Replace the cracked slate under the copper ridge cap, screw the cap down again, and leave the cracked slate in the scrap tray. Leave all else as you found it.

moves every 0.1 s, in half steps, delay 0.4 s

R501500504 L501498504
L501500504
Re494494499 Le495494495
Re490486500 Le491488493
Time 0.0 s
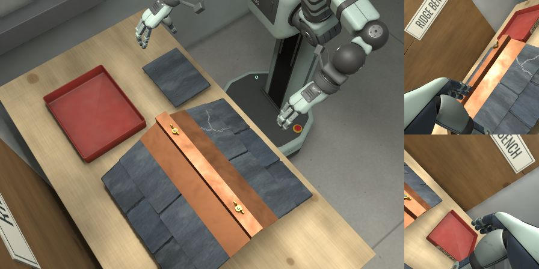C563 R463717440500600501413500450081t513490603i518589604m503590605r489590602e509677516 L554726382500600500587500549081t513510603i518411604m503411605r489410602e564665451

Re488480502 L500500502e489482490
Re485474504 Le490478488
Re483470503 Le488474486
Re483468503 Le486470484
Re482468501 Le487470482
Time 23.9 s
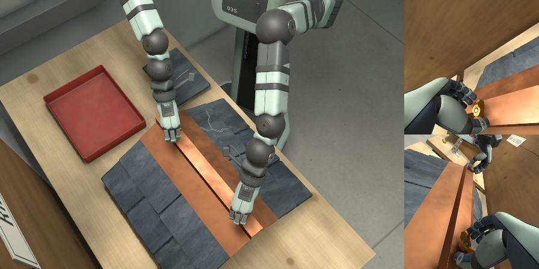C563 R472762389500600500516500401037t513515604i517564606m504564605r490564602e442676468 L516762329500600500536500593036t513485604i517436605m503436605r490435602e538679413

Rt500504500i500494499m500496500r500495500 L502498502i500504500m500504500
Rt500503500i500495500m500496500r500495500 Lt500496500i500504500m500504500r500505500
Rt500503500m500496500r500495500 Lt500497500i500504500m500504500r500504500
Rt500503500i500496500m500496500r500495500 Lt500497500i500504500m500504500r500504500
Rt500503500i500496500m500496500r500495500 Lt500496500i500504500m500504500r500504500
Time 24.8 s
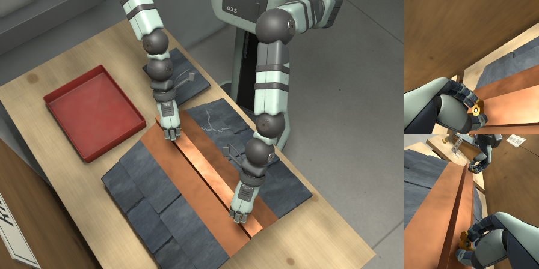C563 R472762389500600500516500401023t513520604i517554605m504557605r490556602e442676468 L516762329500600500536500593022t513479604i517443605m503444605r490443602e537679413

Rt500499500i500501500m500496500r500495500 Li500504500m500505500r500504500
Rm500496500r500495500 Li500504500m500505500r500504500
Rt500501500i500499500m499500500r500498500 Li500504500m500501500r500505500
Rt500506499i500496499 Li500504500m500499500r500505500
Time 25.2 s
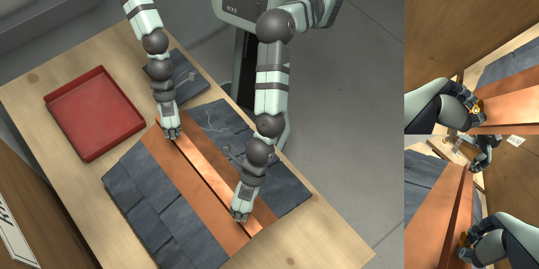C563 R472762389500600500516500401015t513524604i517550606m504552605r490549602e442676468 L516762329500600500536500593015t513476605i517448605m503448605r490448602e538679413

Rt500508498i500495498m500500499 Lt500497500i500501500m500501500r500505500
Rt500506499i500496499 Lt500492499i500502499m500503499
Lt500492498i500503498
Rt501506499i499495499 Lt500492498i500504498m500503498
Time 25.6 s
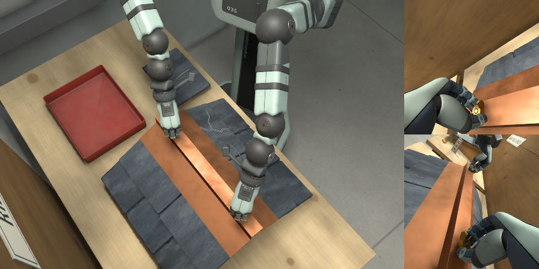C563 R472762389500600500516500401015t513523604i518551606m503549605r490544602e442676468 L516762329500600500536500593013t513478605i517452605m503452606r490453602e537679413

Rt501507498i499494498m500498499 Lm500504498
Rt501508498 Lr500502499
Rt501509498i500494498r500499500
Rm500498500
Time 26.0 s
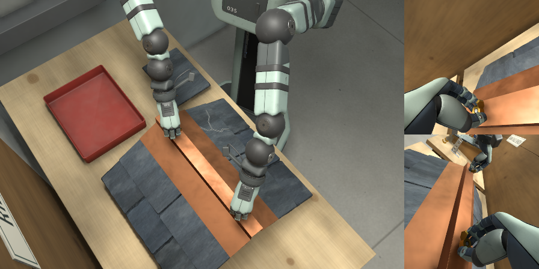C563 R472762389500600500516500401012t512525604i518550606m503549605r490544602e442676468 L516762329500600500536500593011t513476605i517453605m503452606r490457602e538679413

Ri500493498
Rt502509498
R502498502500492500500 L502498502500492500500
R502498502500476500500t502510497m500498499 L502498502500476502500
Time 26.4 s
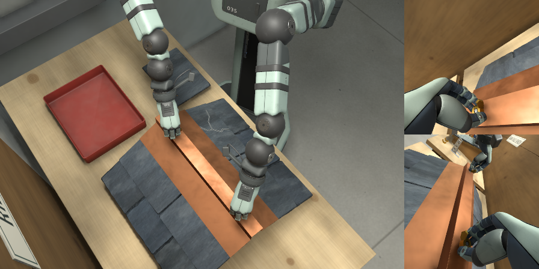C563 R472762389500600500516500401012t512526604i518550605m503549604r490544602e442676468 L516762329500600500536500593010t513476604i518453605m503453605r490458602e537679413

R500496502500466500500t501510497 L502494502500466502500e493500507
R501492504500464500500 L502492502500464500500e497496506
R502486502498472500500 L502486502500472500500e502494502
R502480502t500510497i499492497m501497499 L502478502500486500500t498492498e506492501
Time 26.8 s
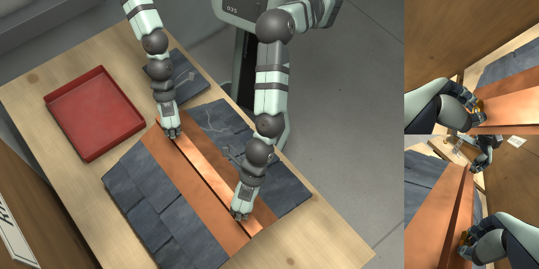C563 R472762389500600500519500402011t513526605i518549606m503549605r490543602e442676468 L516762329500600500534500594010t514476604i518453605m503453605r489458602e537679413

R496474510500502500500 L514472500500500500500t498493498m501503499e517488497
R490468525500510500500 L534466491500512500500
R479474543500520500500 L560474481500522500500
R467488560502528500500 L585486471498530500500
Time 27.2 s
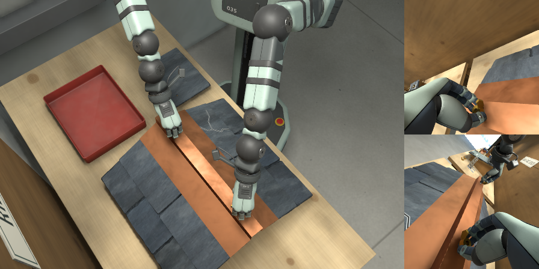C563 R472760389500600500542500409010t513527604i518550606m503549605r490543602e439677470 L516760329500600500510500599010t514476604i518453605m503453605r489458602e536677415

R461498569502534500500 L600498467500536500500
R458500573500536500500 L603502465500538500500
R458504573500536500500 L602504467500536500500
R461508569500536500500e479500547 L597508473500536500500
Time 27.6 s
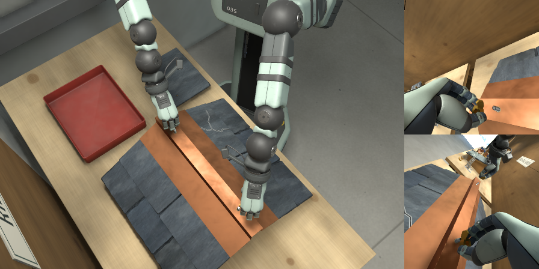C563 R469755394500600500535500406010t513527604i518549605m504549605r490543602e437673476 L523754326500600500518500598011t513476604i518453605m503452605r489458602e543673413

R468522560500534500500 L589524487500536500500
R479542547502534500500 L578544506500534500500
R491562533502536500500 L570562521500532500500
R501580518500536500500 L562576532500530500500
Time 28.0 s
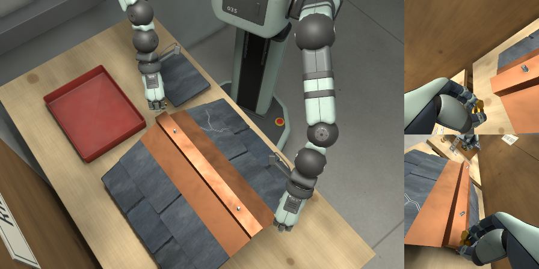C563 R460755410501600500509500400010t513527604i518549605m504549605r490543602e432670489 L545755318500600500544500590011t513476604i518453605m504452605r489458602e561675403

R506592511500534500500 L555582537500530500500
R509596509500530500500 L549584536500530500500
R507598509500522500500e514564421 L536590528500522500500
R503598507e499580443 L522594517500510500500
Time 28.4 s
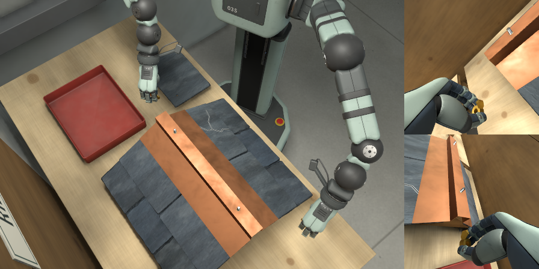C563 R456764420501600500482500402010t513526604i518549605m504549605r490543602e430672490 L563764318500600500566500575011t513476604i518453605m504452605r489458602e577684395

R499598504500502500500e492586458 L508596511
R497598504 L499598506
R497586504 L497590504
R500566502 L502572502
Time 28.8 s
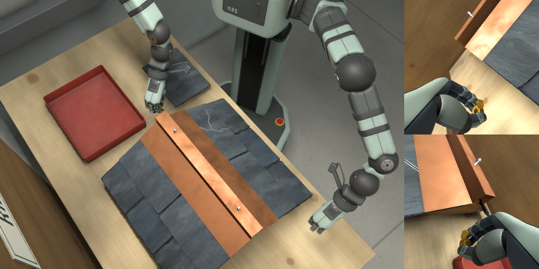C563 R457785422500600500461500408010t513526604i518549605m504549605r490543602e434682472 L574783325500600500580500560011t513476604i518453605m504452605r489458602e586697391

R502544502 L502550502
R501528504 L499530504
R499516504 L499514506
hold
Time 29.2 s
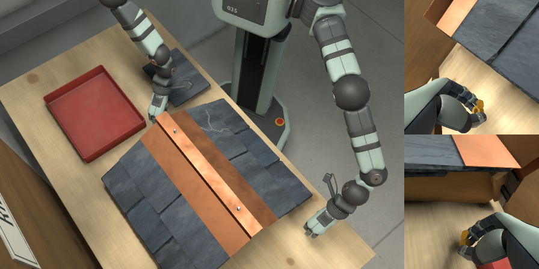C563 R457806422500600501460501408010t513527604i518549605m504549605r490543602e433699465 L575805326500600500580500559011t513476604i518453605m504452605r489458602e589715390

R498500502
hold
hold
hold
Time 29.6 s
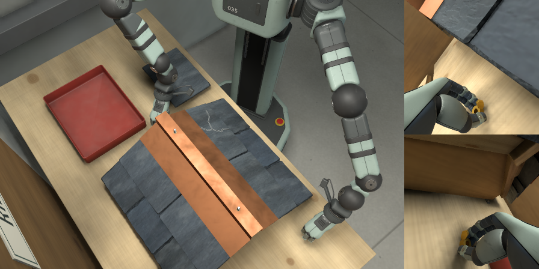C563 R457814422500600501460501408010t513526604i518549605m504549605r490543602e433706463 L575814326500600500580500560011t513476604i518453605m504452605r489458602e591724391

Rt502511497i499493498
L495496503
hold
hold
hold
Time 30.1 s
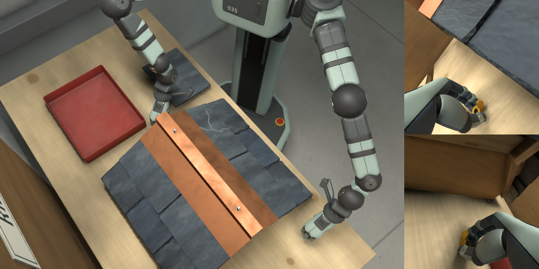C563 R457814422500600501460501408010t513526604i518549605m504549605r490543602e433706463 L575814326500600500580500560011t513476604i518453605m504452605r489458602e591725391

Rt500505499i500496499m500498499 Lt499496499i500501500m500502499
Rt499500500i500499500m500500501 Lt500501500i500501500m500501500r500501500
Rt500499500i500501500m500501500r500501500 Li500499500m500499500r500499500
hold
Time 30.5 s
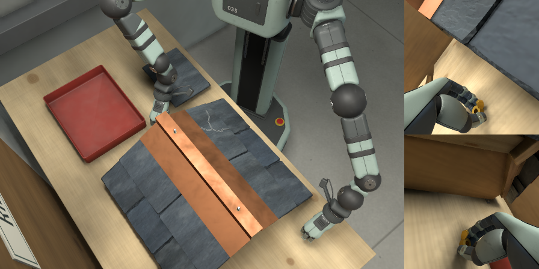C563 R457814422500600501460501408010t514526604i518549606m504549605r490543602e433706463 L575813326500600500580500560011t513476604i518453605m504452605r489458602e590724391

Rt500500499i500502500m500502500r500502500 Lt500501500i500498500m500498500r500498500
Rt500499500i500502500m500502500r500502500 Li500498500m500498500r500498500
Rt500496500i500507500m500506500r500506500 Lt500505500i500495500m500495500r500495500
Rt500492500i500512500m500510500r500507499 Lt500507500i500489500m500489500r500490500
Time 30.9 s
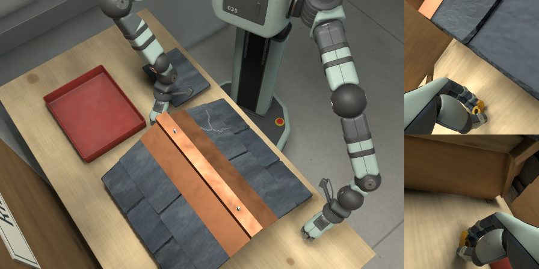C563 R457814422500600501460501408013t514524605i518550606m504549606r490544602e433706463 L575813326500600500580500560013t513478605i518453605m503452606r489457602e590724391

Rt500490500i499516499m500511500r500516500 Lt500509500i500487500m500487500r500482500
Rt499493500i499515499m500508500 Lt500510500i500486501m500487500r500480500
Rt499497500i499508499r500510500 Lt500511500i500487501m500488500
Rt499500500i500499500m500503500r500505500 Lt500511500i500488500m500488500r500487500
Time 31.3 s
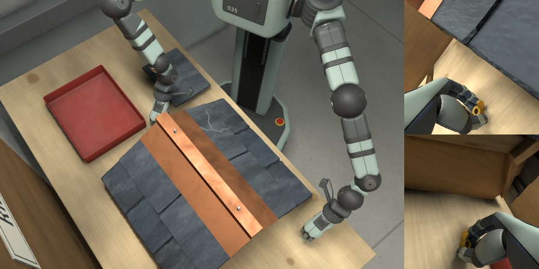C563 R457814422500600501460501408019t513522605i518554605m503554605r490548602e433706463 L575813326500600500580500560020t513480605i518449605m503448606r489454602e590724391

Rt500501500i501495501 Lr500491500
Rm500502500 Lt500503500
Rm500501500 Lt500499500
hold
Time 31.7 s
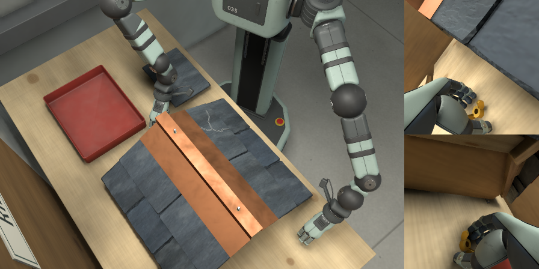C563 R457814422500600501460501408039t513514605i517569605m503563605r490562602e433706463 L575813326500600500580500560048t513492605i518432606m503432606r489433602e590724391

R500488502m500499500 L497484504
R500464502i500499500 L497462506
R497440506499504494500 L499436506
R492424511501512480500 L499410506
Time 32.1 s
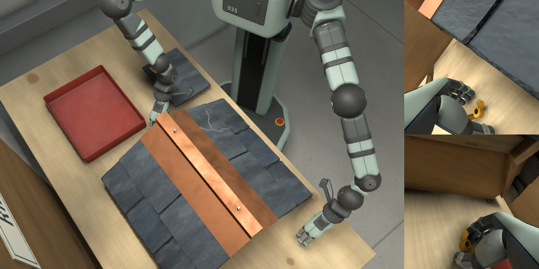C563 R457814422500600501460501408037t513515605i518564606m503564605r490564602e433706463 L575813326500600500580500560058t513497605i518426605m503425606r489425602e590724391

R490418513503516470500e463444569 L497394506
R490426513503516468500e464456573 L495392503
R492442511503516468500e472470564 L488396496
R496458510503516468500e475486557 L478402488
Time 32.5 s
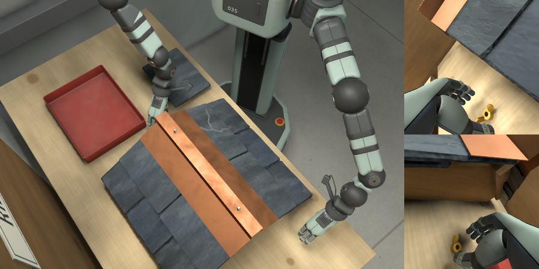C563 R457805422504600500458502409036t513515605i518564606m503564605r490564602e432700466 L575804326500600500580501560058t513496605i518426605m503425606r489425602e589716390

R499470508503516470500 L463410478
R499476508503516470500 L450414470
R501480508503516468500 L442416469
R500482510503516468500 L442420471
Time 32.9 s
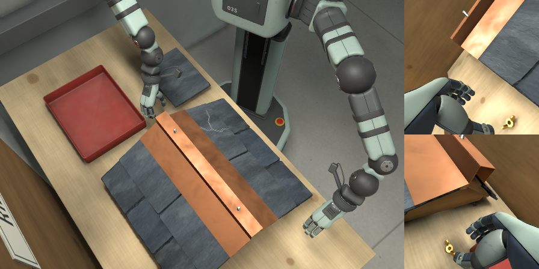C563 R456790425528596500449515416036t513515605i518563606m503564605r490564602e425689481 L573780325500600499580501560058t513496605i518426605m503425606r489425602e586697391

R500482512503516468500 L436434484
R502482510503516468500 L426452505
R502482510503516470500 L415470523
R500482510501516470500 L409486539
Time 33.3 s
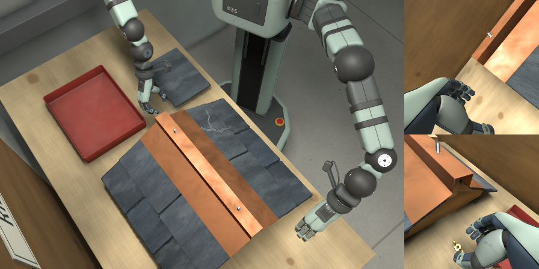C563 R457785426550586497444530423036t513515605i518563606m503564605r490564602e420689492 L562762318500600500581500559058t513496605i518426605m503425606r489425602e583689393

R501484508501516468500 L406494548
R503488507503516468500 L405496550
R505488505503516468500 L405496550e426480531
R506490503503516470500 L408498548
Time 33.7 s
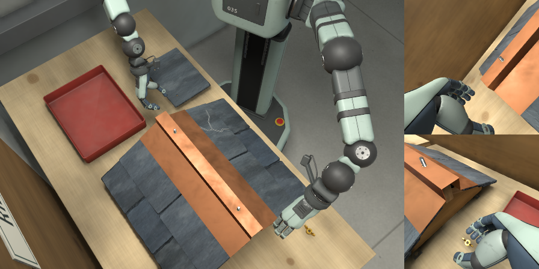C563 R458780428569572492444545431036t513515605i518563606m503564605r490564602e417692500 L545753320500600500580500559058t513496605i518426605m503425606r489425602e574684396

R506494501503518470500 L413500553
R508496499503518468500 L420504562
R508498499503516468500 L428508570
R509500497503516470500 L433512579
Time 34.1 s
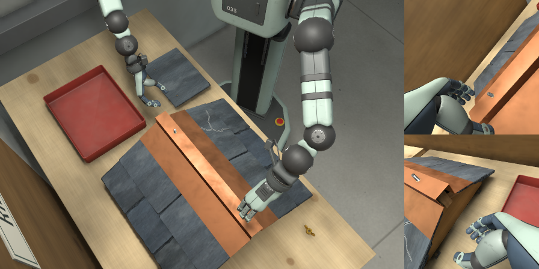C563 R459777428583554483448560438036t513515605i518563606m503564605r490564602e415696508 L524752330500600500580500559058t513496605i518426605m503425606r489425602e558676403

R511500494503516470500 L439516580e463482545
R511502492503516468500 L448522573e485480532
R513506492503516468500 L461528559e496490514
R514508490501516470500 L476536539e498504498
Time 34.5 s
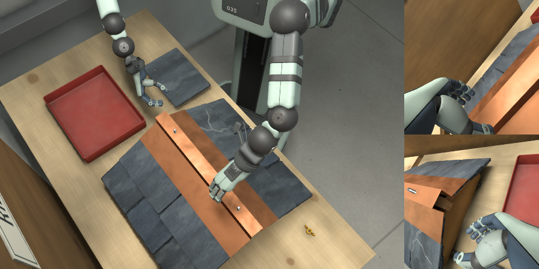C563 R461776427590533472457573446036t513515605i518563606m503564605r490564602e413701512 L506754344500600500580500560058t513496605i518426605m503425606r489425602e545672413

R514506488501518470500 L489542521e503514482
R514506490503518468500 L497548508e502524474
R509504491502512476500 L502538502
R507502497 L504516501
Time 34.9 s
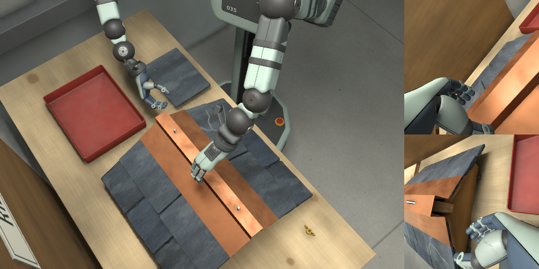C563 R463776425592512462469583453036t513515605i518563606m503564605r490564602e413707512 L495760359500600500580500560058t513496605i518426605m503425606r489425602e540667421

R504500503500502498500 L504502501
R504498503
hold
L502498500
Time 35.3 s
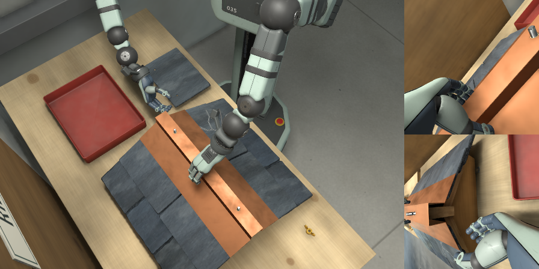C563 R464777422588495452481588456036t513515605i518563606m503564605r490564602e412713511 L494769361500600500580500560058t513496605i518426605m503425606r489425602e540671417

hold
R504498499 L504500499
L506500499
hold
hold
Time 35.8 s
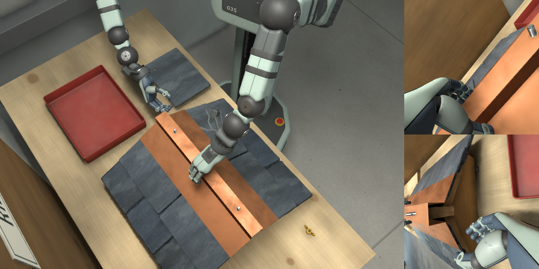C563 R465777423587494451481588457036t513515605i518563606m503564605r490564602e412713511 L494769361500600500580500560058t513496605i518426605m503425606r489425602e540671417

R507502497502506486500 L502498500i500501500m500501500r500501500
R511506492502512476500 L502498498500502500500t500496500i500504500m500504500r500504500
R509504493501510482500 Li500505500m500505500r500505500
Lt500496500i500505500m500505500r500505500
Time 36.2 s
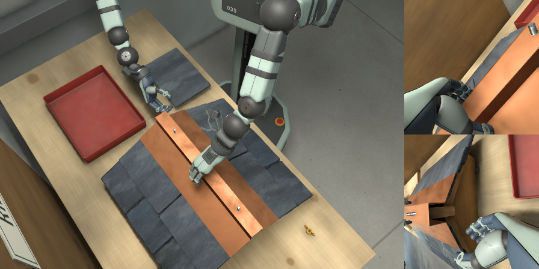C563 R465777422587495451481588457036t513515605i518563606m503564605r490564602e412713511 L494769360500600500580500560058t513496605i518426605m503425606r489425602e540671417

Lt500496500i500505500m500505500r500505500
Lt500496500i500505500m500505500r500505500
Lt500496500i500505500m500506500r500505500
Lt500496500i500505500m500506500r500505500
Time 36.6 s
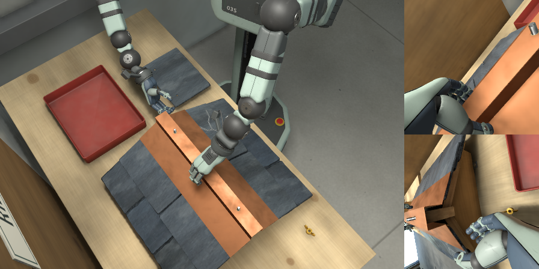C563 R466778421583485446489590458036t513515605i518563606m503564605r490564602e412716509 L494769360500600500581500559052t513493605i518429605m503428606r489429602e540671416

Lt500496500i500505500m500506500r500505500
Lt500496500i500505500m500506500r500505500
Lt500495499i500502499m500502499r500506500
Lt501483497i500507498m500504498r500502499
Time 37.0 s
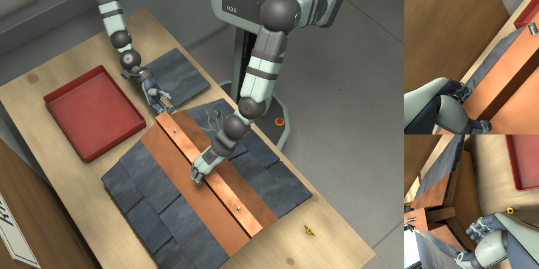C563 R466778421583485446490590458036t513515605i518563606m503564605r490564602e412717510 L494769360500600500581500559042t513489605i518435605m503435606r489435602e540671416

Lt502472493i499513497m500507497r500504499
Lt502470492i499514497
L504498503t502470491i499516496m500510497
hold
Lr501505499
hold
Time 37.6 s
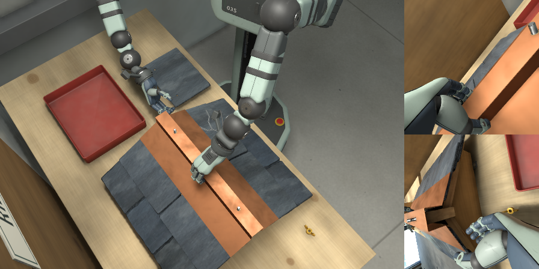C563 R466778421583485446490590458036t513515605i518563606m503564605r490564602e412716510 L494769360500600500581500559035t513486604i518439605m503439605r489439602e540671416

hold
L504494501
L504492501
L504486501
R504498503 L504480503
L502474502
L502470502
L504468503
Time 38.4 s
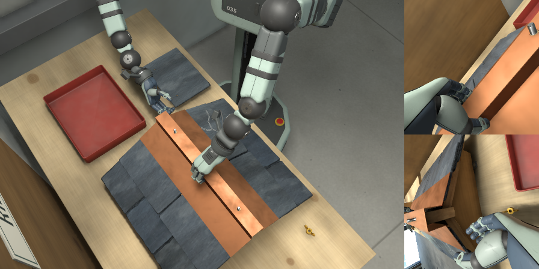C563 R466778421583485446490590458036t513515605i518563606m503564605r490564602e412717510 L494769360500600500581500559034t513486604i517439605m503439605r489439602e540671417

L504456501
L502440490
L500428476498498500500
L500428462
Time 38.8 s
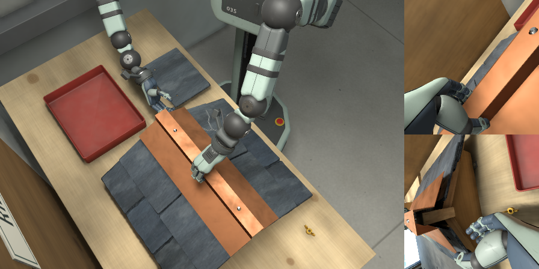C563 R466778421583485446490590458036t513515605i518563606m503564605r490564602e412716510 L494766360500600500581499559034t513486605i517439605m503439606r490438602e541669418

L499434453
L497458451502500500500t501483494i500512497m501508499r500503500
L494466444i500508498m500507499
L495470455t498514507i501493503m500497503
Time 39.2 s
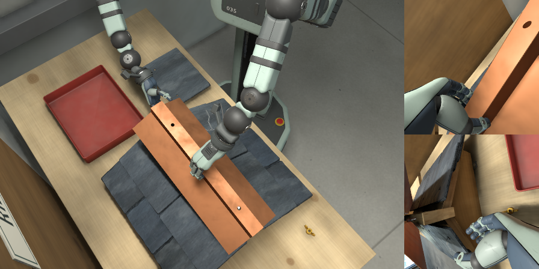C563 R466778421583485446490590458036t513515605i518563606m503564605r490564602e412716510 L494756358500600500581500559034t515486605i517439605m503439605r490439602e543665420

L499484480t498510507i501496503m500498503r500504501
Lt499507505i501498502m500501502
L503496505t500499502i500502501r500504500
Lt500495500i500505500m500505500r500506500
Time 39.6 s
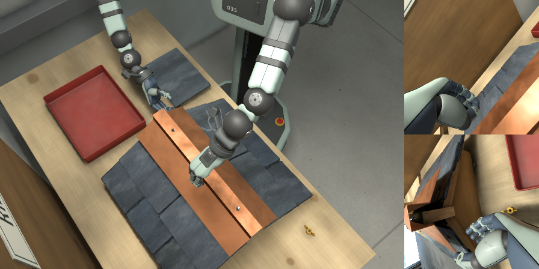C563 R466778421583485446489590458036t513515605i518563606m503564605r490564602e412717509 L492744346500600500581500559000t514460598i517453603m504452603r490445602e547667415

L502500500t500494500i500505500m500505500
Li500506500m500505500r500505500
L503502505t500504500i500499500m500497500r500499500
L505508517t500509500i500494500m500492500r500494500
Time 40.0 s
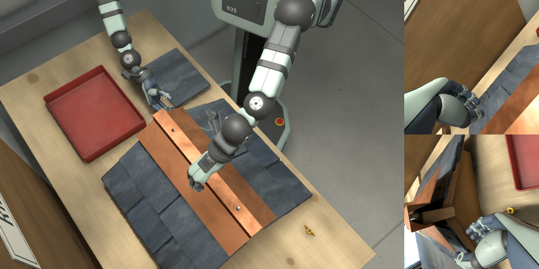C563 R466778421583485446490590458036t513515605i518563606m503564605r490564602e412717510 L492742344500600500581500559006t513469605i518450605m504452605r490448602e547668414

L508516528502500502500t500512500i500489500m500489500r500490500
L507520531t500512500i500488500m500488500r500489500
L506520529504498501500t500512500i500488500m500488500r500489500
L506520529504498501500t500512500i500489500m500489500r500490500
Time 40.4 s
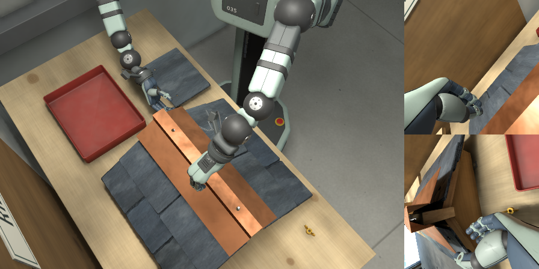C563 R466778421583485446490590458036t513515605i518563606m503564605r490564602e412717510 L492743344500600500581500559000t513465605i518455606m503456605r490454602e547668414

L506522529502500502500t500512500i500489500m500489500r500489500
L508522530502500502500t500512500i500489500m500489500r500489500
L506520527i500492500m500492500r500491500
L507518523502500500500m500495500
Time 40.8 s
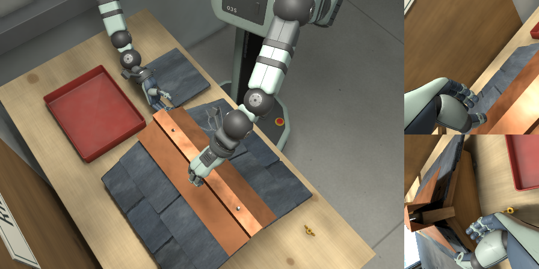C563 R466778421583485446489590458036t513515605i518563606m503564605r490564602e412717510 L493747350499600501580500560025t513479605i518442606m503441605r490441602e546666416

L505518519504500501500
L504518515
L505518509
L503516507
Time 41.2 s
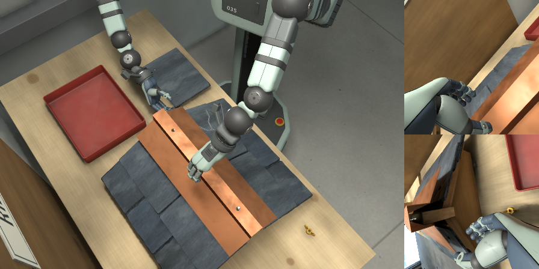C563 R466778421583485446490590458036t513515605i518563606m503564605r490564602e412717510 L493752356498600503580500560052t512493605i518428606m503428605r490428603e546665419

L503514505
L502514502
L502518500
L502524500
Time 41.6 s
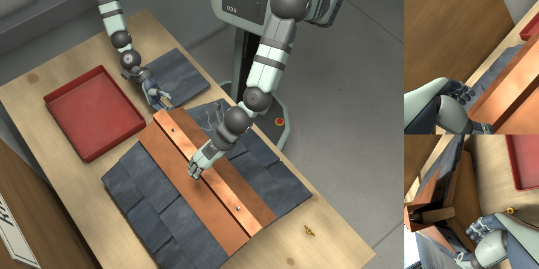C563 R466778421583485446490590458036t513515605i518563606m503564605r490564602e412717510 L494756359498600505580499560055t512494605i518427606m503426605r490426602e545665419

L504526503
L504524503
L502520502
L502514502
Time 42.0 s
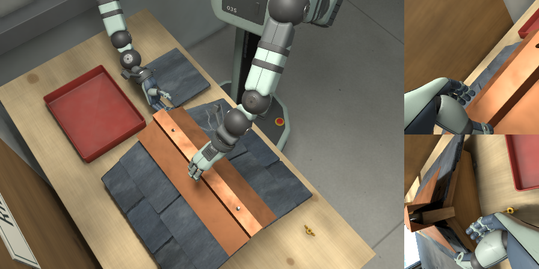C563 R466778421583485446490590458036t513515605i518563606m503564605r490564602e412717510 L493760359498600505580499560055t512494605i518427606m503426605r490426602e544667417

L502508502
hold
hold
L504498503498498502500t500501500i500499500m500501500
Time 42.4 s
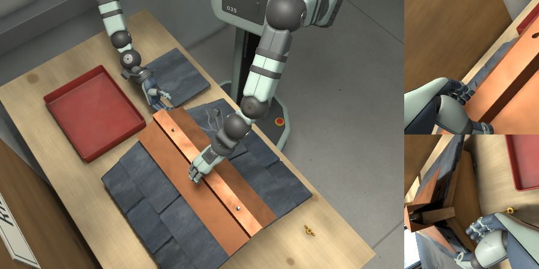C563 R466778421583485446490590458036t513515605i518563606m503564605r490564602e412717510 L493765360498600505580499560055t512494605i518427606m503426605r490426602e543670416

L504498503497498504500t500498500i500503500m500504500r500504500
Lt500497500m500505500
L504500501m500505500r500504500
Lt500497500i500504500m500505500r500505500
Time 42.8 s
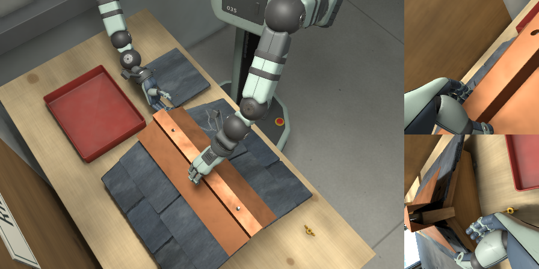C563 R466778421583485446490590458036t513515605i518563606m503564605r490564602e412717510 L493766360498600505580499560055t512494605i518427606m503426605r490426602e542671415

Lt500497500i500504500m500505500r500505500
Li500504500m500505500r500505500
Lt500497500i500505500m500505500r500505500
Lt500497500i500506500m500505500r500505500
